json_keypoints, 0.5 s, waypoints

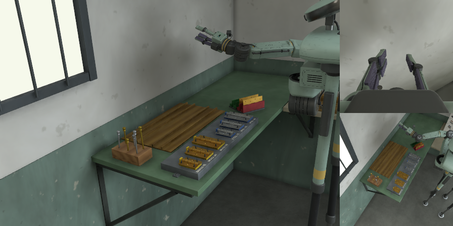R 785 -116 433, 95 -7 31, -24 50 83, 50. Base. Camera -143 1477 768, 54 -75 -38, -83 -56 -6
{"arm": {"points": [671.5, -107.5, 395.2, 793.5, -133.6, 403.8, 776.9, -98.3, 461.9]}, "base": [0.0, 0.0, 0.000]}

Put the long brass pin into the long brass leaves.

{"arm": {"points": [670.6, -106.4, 396.0, 792.5, -132.6, 404.7, 775.9, -97.2, 462.7]}, "base": [-58.2, 73.9, -0.002]}
